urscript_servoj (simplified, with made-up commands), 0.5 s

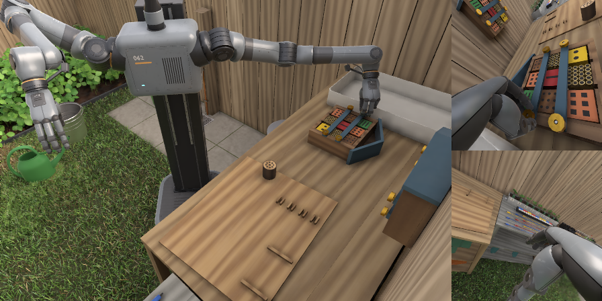R joints 51 126 -34 143 108 -46 28, 450 -261 354, 0 1 -100, 94 34 1, 96, tips 17 -13 122, 29 106 123, 6 107 125, -18 107 121. L joints -29 62 63 44 88 -87 -79, 95 814 97, 1 0 -100, -100 5 -1, 16, tips 17 -29 123, 25 -60 124, 6 -63 124, -13 -42 57. Torso joints 663. Base. Camera 1196 233 946, -73 -1 -68, 3 100 -5
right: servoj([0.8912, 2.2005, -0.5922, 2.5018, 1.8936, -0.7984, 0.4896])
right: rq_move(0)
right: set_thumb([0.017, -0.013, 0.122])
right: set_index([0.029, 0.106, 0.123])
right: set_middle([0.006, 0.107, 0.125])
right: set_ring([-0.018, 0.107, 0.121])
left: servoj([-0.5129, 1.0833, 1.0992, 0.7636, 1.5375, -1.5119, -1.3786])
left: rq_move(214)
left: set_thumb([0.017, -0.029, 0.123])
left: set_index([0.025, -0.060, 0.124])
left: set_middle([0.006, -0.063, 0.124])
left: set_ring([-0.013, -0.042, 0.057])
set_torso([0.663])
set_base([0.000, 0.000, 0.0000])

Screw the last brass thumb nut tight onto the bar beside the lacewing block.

right: servoj([0.8889, 2.1982, -0.5926, 2.5004, 1.8916, -0.7984, 0.4896])
left: servoj([-0.4402, 1.1789, 1.0500, 0.5842, 1.5419, -1.5763, -1.5199])
left: rq_move(253)
left: set_thumb([0.019, -0.055, 0.114])
left: set_index([0.024, -0.049, 0.120])
left: set_middle([0.006, -0.052, 0.119])
left: set_ring([-0.013, -0.041, 0.058])
